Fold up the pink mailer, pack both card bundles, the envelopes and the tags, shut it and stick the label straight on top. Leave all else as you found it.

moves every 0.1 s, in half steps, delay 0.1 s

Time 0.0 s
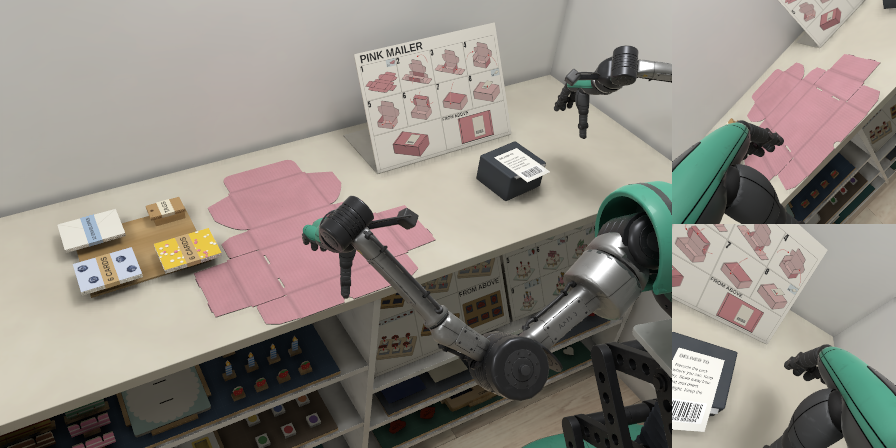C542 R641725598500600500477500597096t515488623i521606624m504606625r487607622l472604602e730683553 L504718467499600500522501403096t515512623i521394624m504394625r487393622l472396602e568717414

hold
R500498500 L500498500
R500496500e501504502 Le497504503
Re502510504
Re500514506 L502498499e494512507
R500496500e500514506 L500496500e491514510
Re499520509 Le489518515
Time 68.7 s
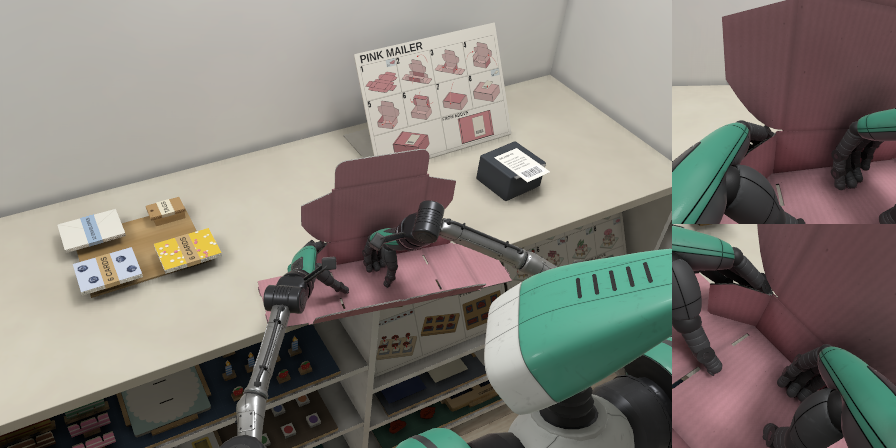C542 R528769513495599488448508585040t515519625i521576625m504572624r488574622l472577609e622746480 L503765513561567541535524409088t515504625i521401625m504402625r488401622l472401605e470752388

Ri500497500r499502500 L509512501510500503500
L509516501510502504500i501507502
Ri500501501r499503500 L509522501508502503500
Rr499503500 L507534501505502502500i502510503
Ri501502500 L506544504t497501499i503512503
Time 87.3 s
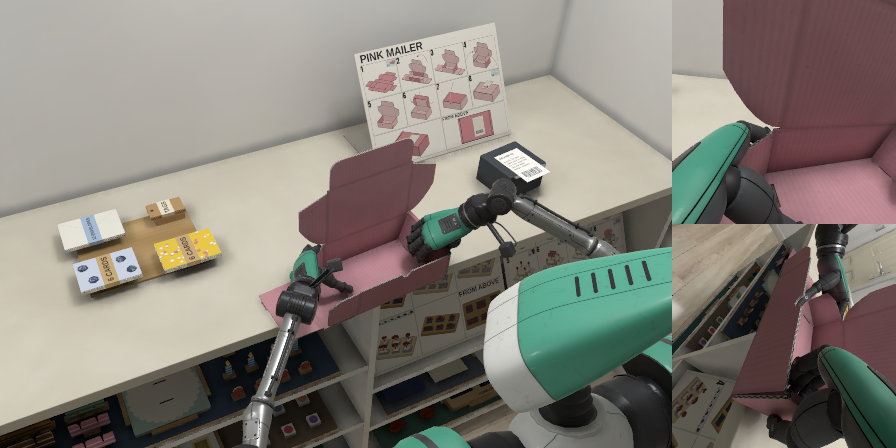C542 R556766525490592538405502469025t516529623i521569625m504570625r488576622l473573609e654743480 L504767514559562551550521416089t514506624i521404626m504402625r488401622l472401605e471756387

R505506507t500503499i500496499m500495499 L494526500502502510500t478498496i501501500
R508506510497500499500t500504499i500495499m500495499r500499500 L492542501503504518500t479498496i501500500
R511508515497496499500t500505499i500494499m500494499l500499500 L492556501505506524500
R504508524496486500500t500505499i499493499m500493498r500499500 L494556500504504520500t475497497i501501501
R497510534491476499500t500505499i499492498r500498500
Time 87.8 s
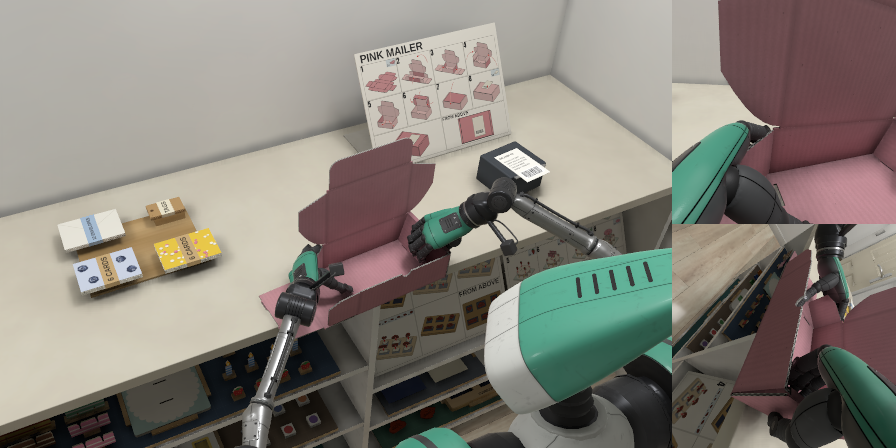C542 R556765525488592537406502466023t516532623i522569626m504570626r488574622l473572609e653743480 L503768513556565551546526415089t523505624i521401625m504402625r488401622l472401605e471756386

R492510540491482499500t500506499i499491498m500493498l500499500 Lt469499496
R489512537496492500500t500507498i500491498r500498500 Lt467500496
R488512533497500499500t500509497r500498500 Lt466501496i500506502
R488512529t500511497i499491498l500499500 Lt466502496i501507502
R492512523499502498500t500513496r500498500 Lt465503495i501509502
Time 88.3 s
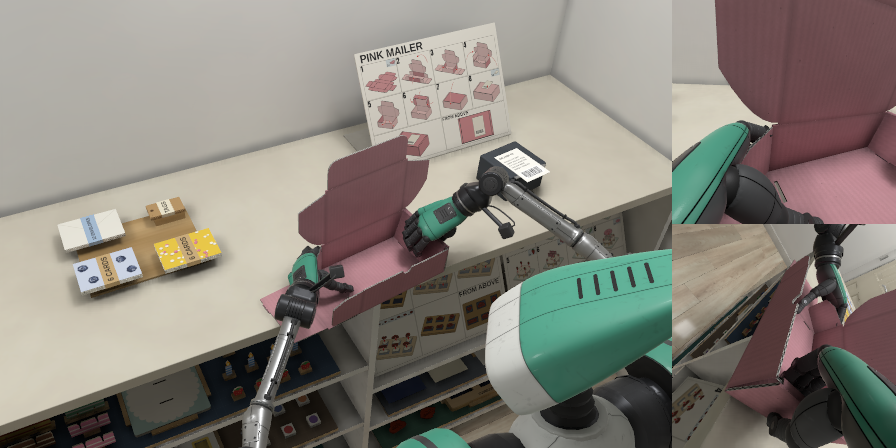C542 R553766531484594530411499455021t516531623i522566625m504567625r488571622l473571609e644743482 L503768513556565551546526415088t527503625i521397625m504402625r488401622l472401605e471756386

Rt500514496m500495499r500498500
Rt500515495m500495498r500498499l500499500 Lt464504495i501509502
Rt500516494i500491497m500494498r500497499 Lt464504495
R499512513t500519494i500489497m500493498 Lt464505495
Lt464505494
R499512513t500521493i499488497l500499500 Lt463505494
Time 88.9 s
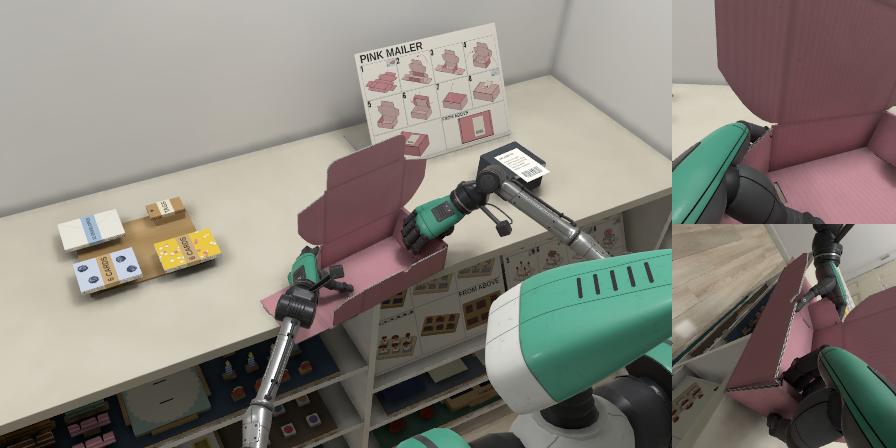C542 R553766531484594530411500455021t516531623i522566625m504567625r488567621l473570609e642742482 L502768513556565552547527416087t527503625i521401625m504402625r488401622l472401605e471757386

Lt463506493i501507501
Rt501522492i499487496m500492498r500499500 Li502508501
Rt501523491l500499500
Rt501524491i499486496m500491498r500498500 Lt466507494
Rt501525490l500499500 Lt465507494i502505502
Lt465507493i502504502
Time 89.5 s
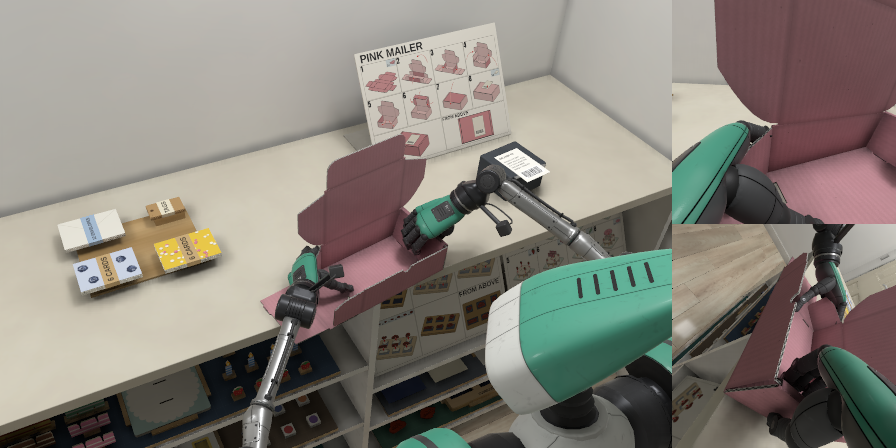C542 R553766532484594530411500454020t516531623i521565625m504566625r488567621l473569609e642742482 L503768513556565551547526416086t527504624i521404625m504402625r488401622l472401605e471757386

Rt501526489i499486495r500498500l500499500 Lt465508493
hold
hold
Lt465508493
Rr500497499l500499500
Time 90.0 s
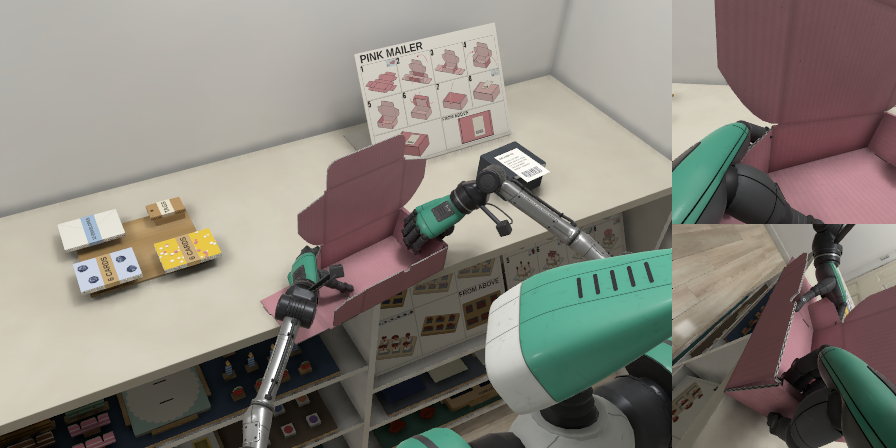C542 R553766532484594530411500454018t516532623i521564625m504566625r488566621l473568609e642742482 L502768514556565552547526416088t527505624i521401626m504402625r488401622l472401605e471757386

hold
Lt466508493
hold
Lt467508494i501507501
hold
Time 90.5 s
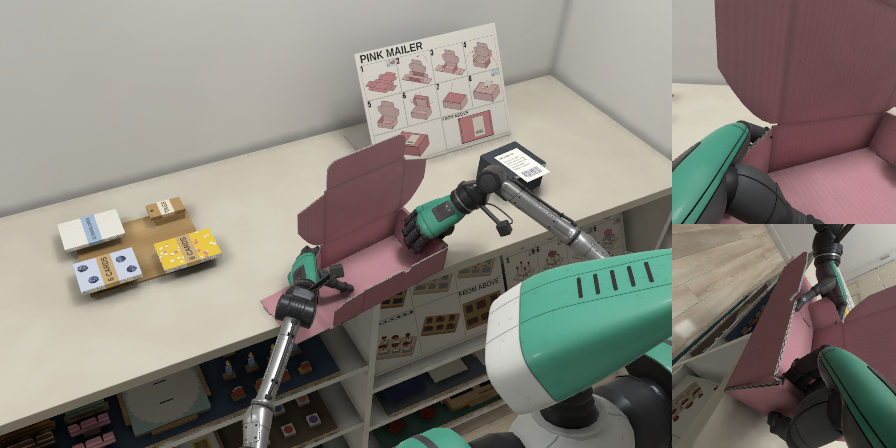C542 R553766532484594530411500454017t516532623i521563624m504565625r488565621l473567609e643742482 L502768514556565552547526416088t527505624i521402626m504402625r488401622l472401605e471757386

Rt500524490l500499500
Lt468508494
Lt468509494i501504501
hold
Li501504501
Lt468508494
Rt499524490i500489497l500499500 Li501504501
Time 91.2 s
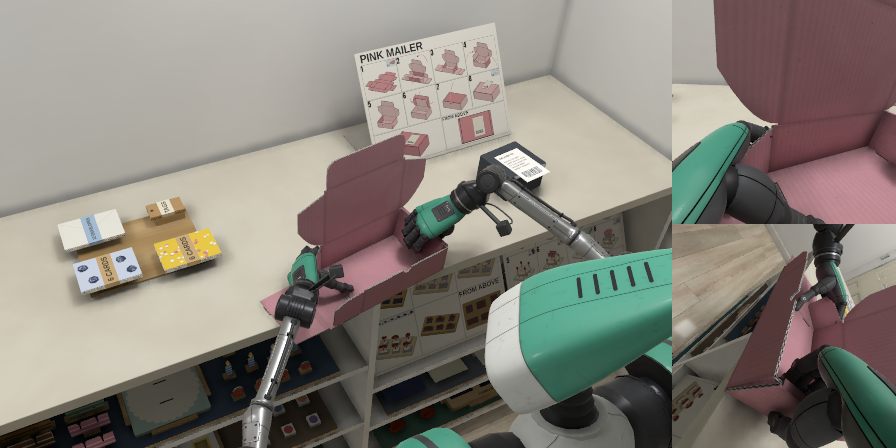C542 R553766532484594530411500455016t516532623i521563624m504565625r488565621l473566609e642742482 L502769514556565551547527416087t528505624i521403626m504402625r488401622l472401605e471757386

hold
Li502503501
hold
Lt468508493
Li501504501
R498510512497502503500 Lt470509494
R501510513492502512500 Lt472509495
R501508513489502520500
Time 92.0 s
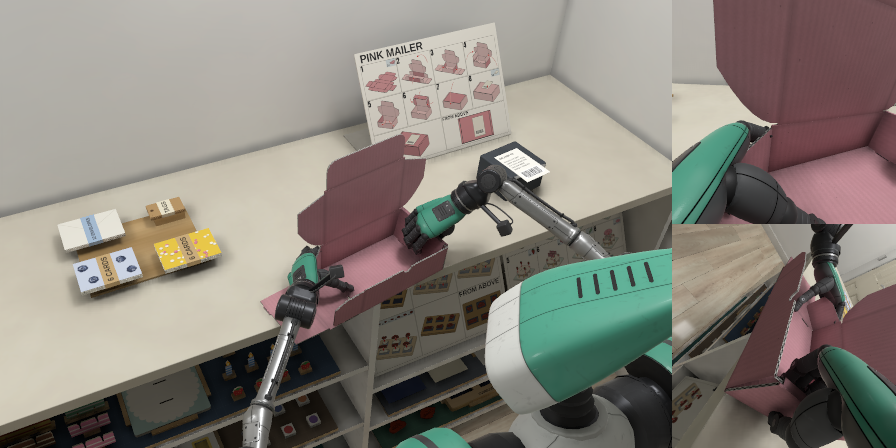C542 R553766532482594529411497454016t516533623i522563624m504564625r488565621l473565609e643742482 L502769514556565552547527416088t529505624i521401625m504402625r488401622l472401605e471757386

R503506512488504524500 Lt474510495
R500504511489504522500 Lt474510495i501505501
R499504509493502514500t500522491i499491497r500496499l500498500 Lt475510495
Ri499492497 L503542503500502511500t476510495
Rt501521492r500495498 Lt477510496
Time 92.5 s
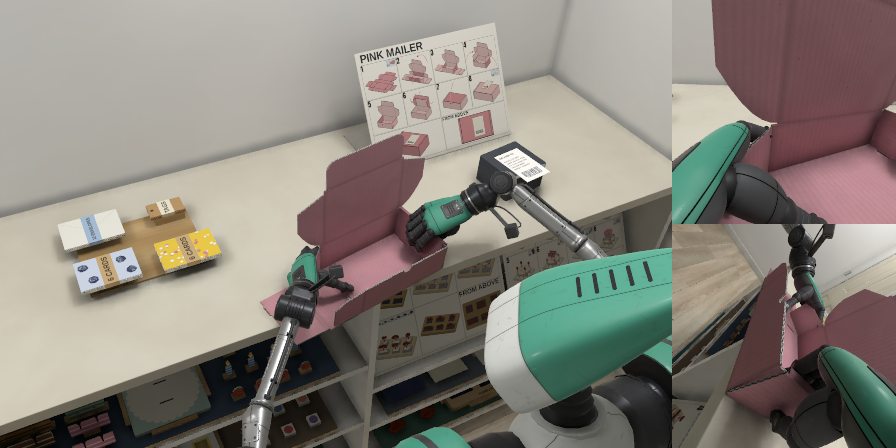C542 R553766533468592522413480456012t515535622i521560624m504564625r488566621l473568609e646747481 L502769514556565551546527416088t530505624i521403625m504402625r488401622l472401605e471757386

Lt477511496i500503501
Ri500493498l500496499 Lt478511496
Lt479511496
Lt481511496
Ri499494498 Lt482511496
Rt500516495i499496499m501496498r501496499 Lt482511496
Rt500512496i500499499m501497498r501497499l500497500 Lt482511496
Rt500507498i500499500m500498499r500498499l500498500 Li500503500
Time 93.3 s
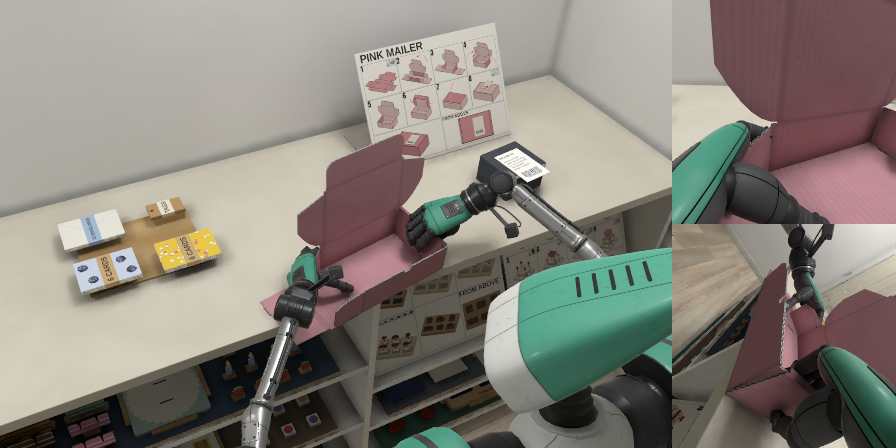C542 R553766533468592522413480456012t515534622i521560624m504563625r488566621l473567609e645747481 L502769514555566551546527415088t533505623i521402626m504402625r488401622l472401605e471756386

Rt500502499m499500500r499500500l500499500
R495504509503500501500t500501500i500499500l500501500
R488506518512496497500l499500500
R485508528519490492500t500502499 Li500501501
R484508530522488491500l500499500
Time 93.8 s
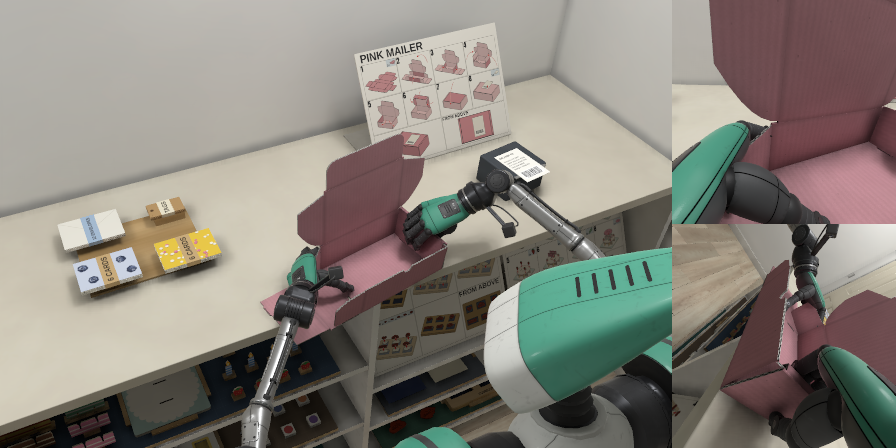C542 R551766535468591526414484452015t515532623i521560624m504563625r487566621l473568609e644746481 L502770514555566551545527415087t533504623i521403625m504402625r488401622l472401605e471756386

R484508530523488493500t500502499r500498500 Li500501501
R485508532523488493500t500498501i500502500m501500500r501501501l500499500
R487506527521490494500i500499500m501499500r501495501l499493500
R494506517t501502500i499496499m500498499r500493501
R499504509t501506499i499494499m500497499l500495500
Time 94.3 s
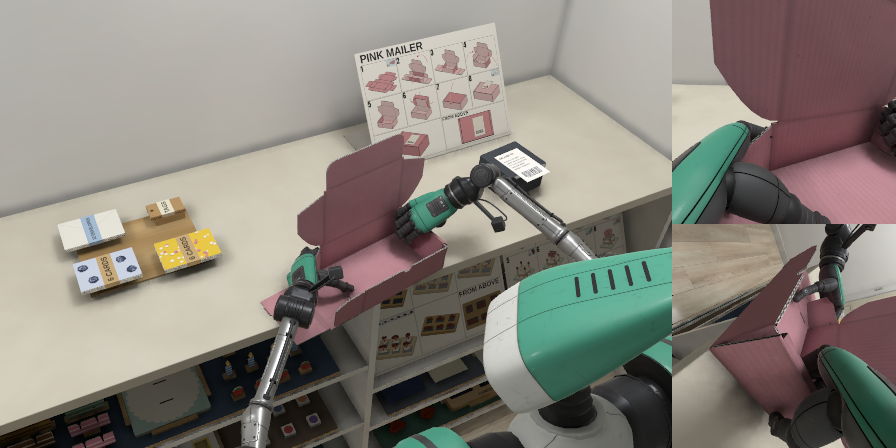C542 R547767541471587540419499441018t515531623i521564625m504564625r488563622l472563609e636743482 L502770514555566551546527415088t534505623i521401626m504402625r488401622l472401605e471756386

Rt501505499r500498499
Rt500502500r500496499
Rt500504499i500494498m500497499 Li501504500
R502504506501502502500r500497499
R504504505506502504500t501505498i500493498m500496499r501496499l500499500e519502499
R506502504509502507500t501506499 Li500501500
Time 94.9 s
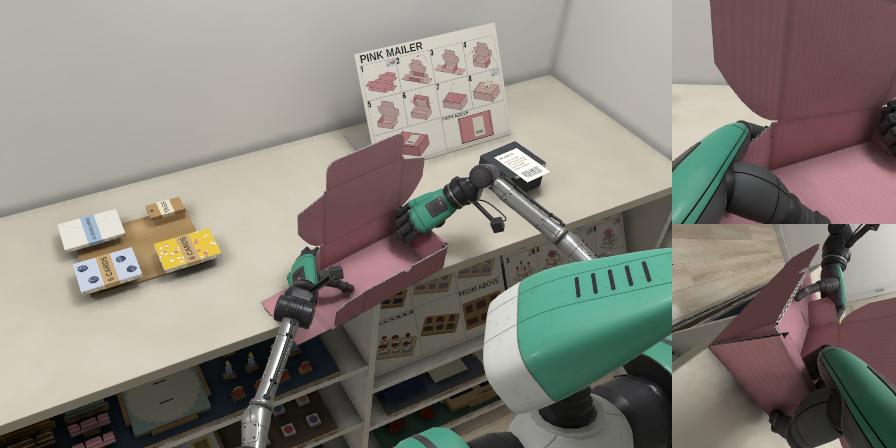C542 R547767541470586541419500441013t515535623i521563625m504562625r487561622l473560609e636743482 L502770514555566551546527415087t534504623i521404625m504402625r488401622l472401605e471756386

R507500506512500508500
R506500504513500512500m500497499 Li500500501
R504504505517502515500t500505498
R504508505519502514500 Li500500501
R503512507518500512500 Li500501500
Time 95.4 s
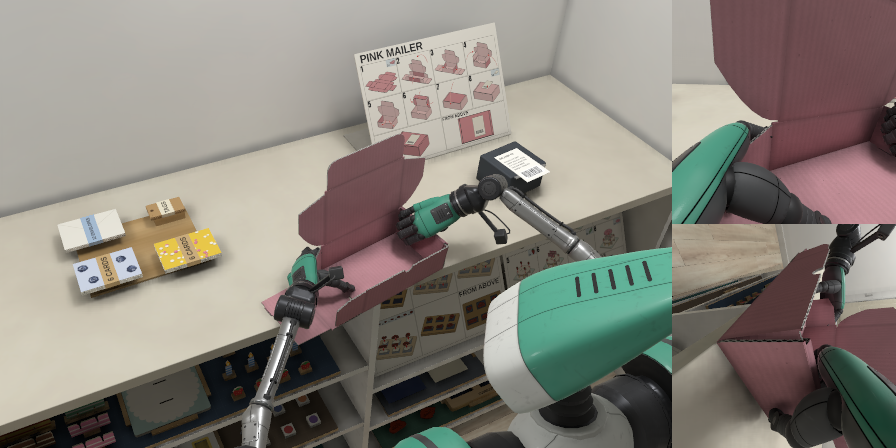C542 R547767542462577552419500441013t516535623i521563625m504562625r488560623l473559609e643747481 L502770514555566551545527415088t534505623i521401626m504402625r488401622l472401605e471756386

R503518507513500512500t499505499
R503526507
R503534507
R503542507
R504548509 Li500502500
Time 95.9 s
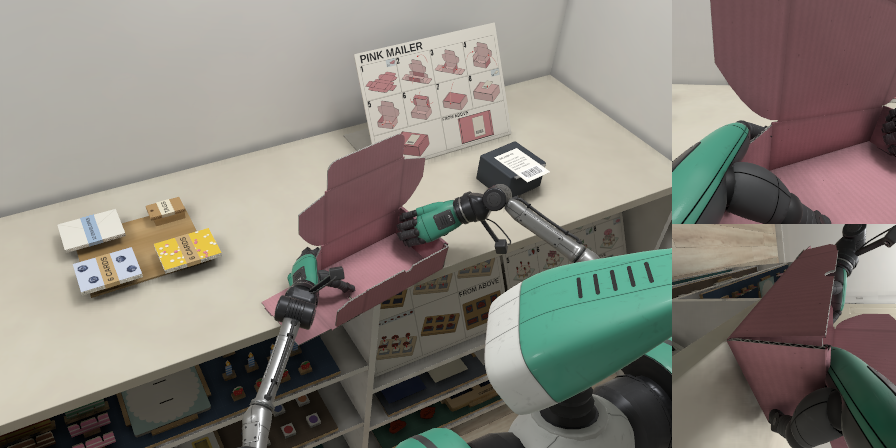C542 R547767542458570557419499442013t515534623i521562625m504561625r488559622l473559609e647750479 L502770513555566551546527415087t534504623i521401625m504402625r488401622l472401605e471756386

R504550509 L502536504
R504552509
R504550509
R505546511505500502500
R505540511
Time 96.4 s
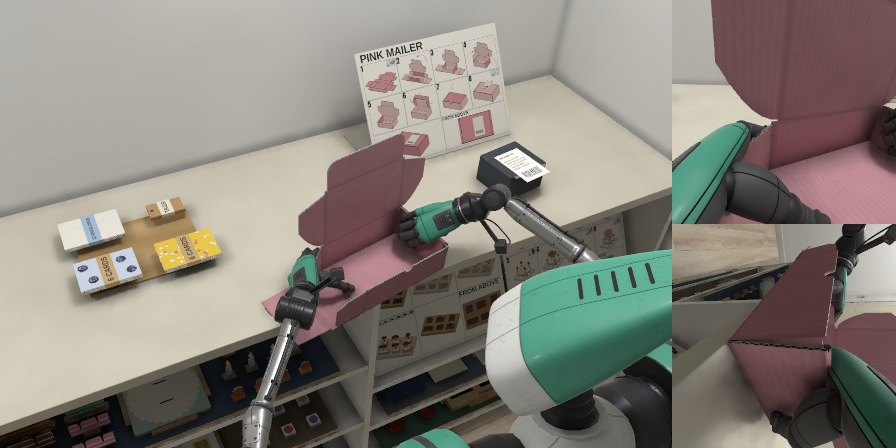C542 R547768541459572556419499442013t514534623i521562625m504561625r488559622l473559609e646750479 L502770513555566551546527415086t535503623i521402625m504402625r488401622l472401605e471756386

R505536511 Li501501501
hold
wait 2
R505544511 Li500503501
R505552513t502504499i500496499m500499500
R507556512t502503499 Li500504501
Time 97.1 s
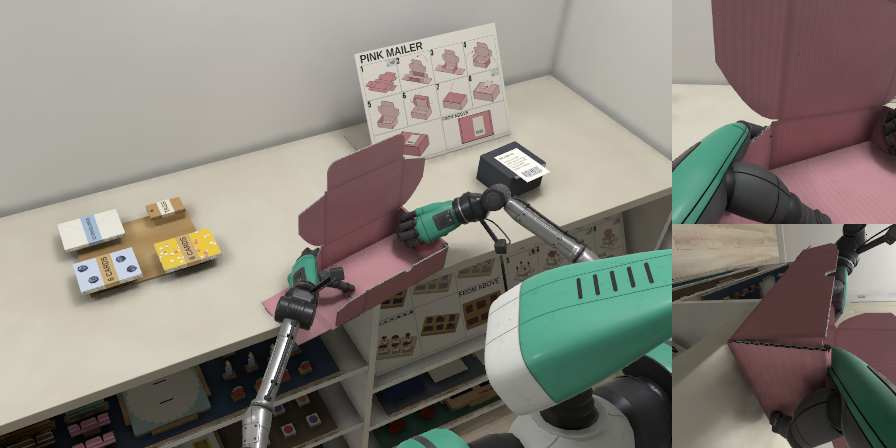C542 R547768541459572557419500442013t514534623i521562625m504561625r488559622l473559609e647750479 L502770513555566551546527415087t535503623i521400625m504402625r488401622l472401605e471757386

R507556512505498502500t502502499
Ri500497500 Li500505501
R506552515
R506544515t501502500
R506536515507498506500
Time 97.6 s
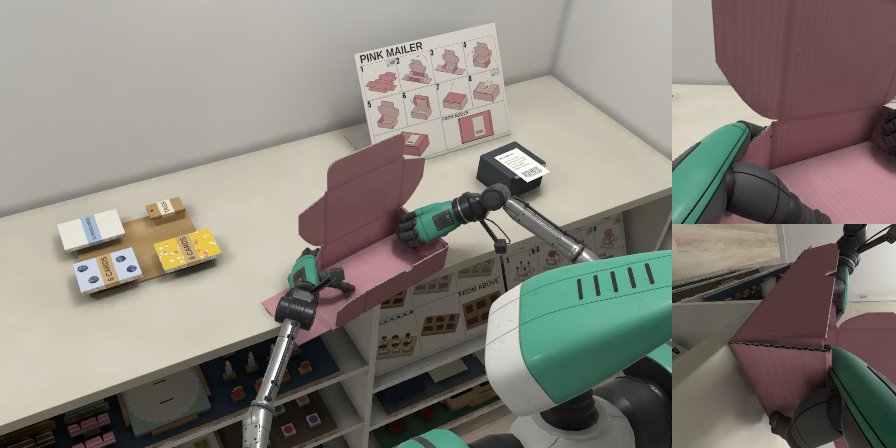C542 R547768541460573556419500442014t514533623i521562626m504562625r488559622l473559609e646750479 L502770513555566551546527415087t535503623i521401625m504402625r488401622l472401605e471757386

R506534515 Li501504501
hold
hold
R507544512
R508554514e516520491
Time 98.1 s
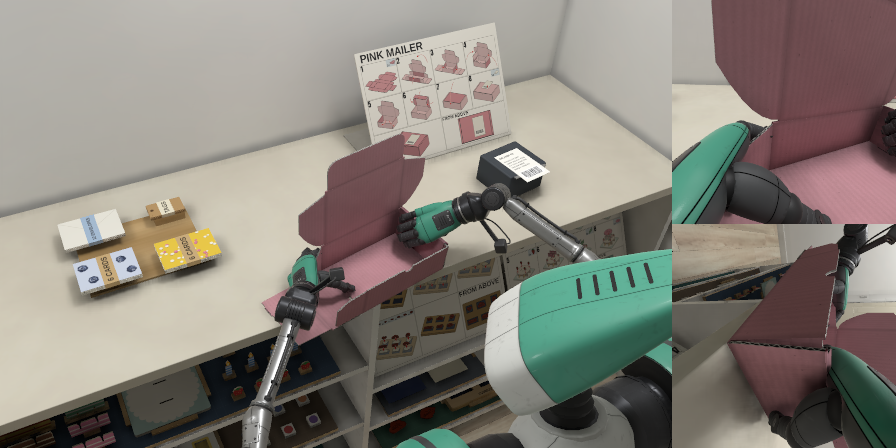C542 R547768541460572556419500442014t515533624i521562626m504562625r488559622l473559609e646750479 L502770513555566551546527415087t535504623i521402625m504402625r488401622l472401605e471757386

R508558514
R508562514t501501500
Li500504501
Rm500499500
R507548517
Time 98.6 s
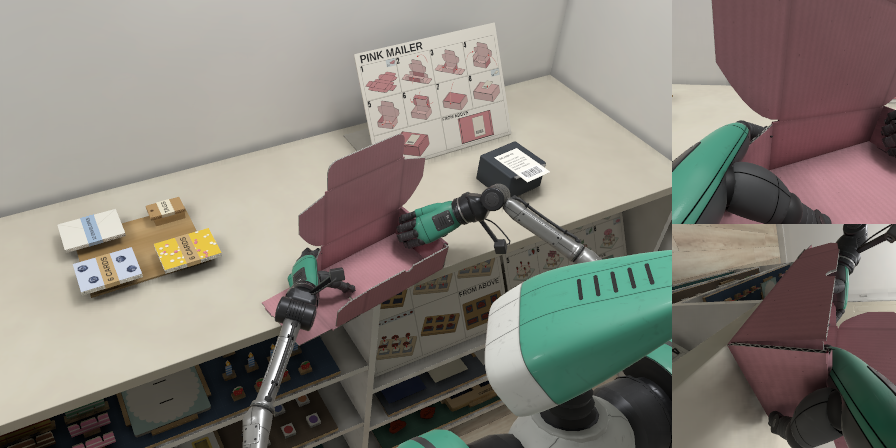C542 R547768541461573556418500442015t515532624i521562626m504562625r488559622l473559609e646749480 L502770513555566551546527415087t535503623i521402625m504402625r488401622l472401605e471757386

R507534517
R506532515i500497499
Rt500502499
Lt479512497
Li500503500
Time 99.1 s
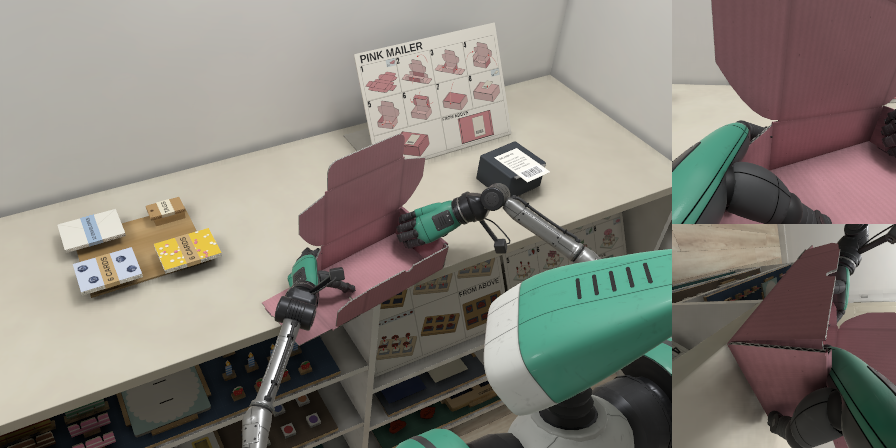C542 R547768541460572556419501442015t516532624i521562626m504562625r488559622l473559609e647750480 L502770513555566551546527415087t535504623i521402626m504402625r488401622l472401605e471757386

R508532514
R507526512498498501500
R506518510490498496500 Li500501501
R504510509487498495500
R503502507484498492500 L502534504i501500500
